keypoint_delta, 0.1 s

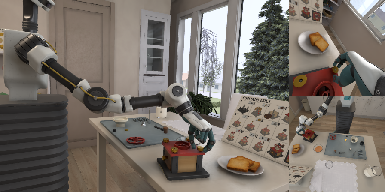R 220 280 738, -1 100 0, 86 0 -52, 27, tips 9 26 123, 26 66 125, 5 70 126, -10 42 57, -22 41 52. Base. Camera 1143, 0 12 99, 100 -3 0

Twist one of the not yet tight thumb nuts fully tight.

R498499498488500484517500519t505496501i498506501m501503500r500498506l501498505 B500500500
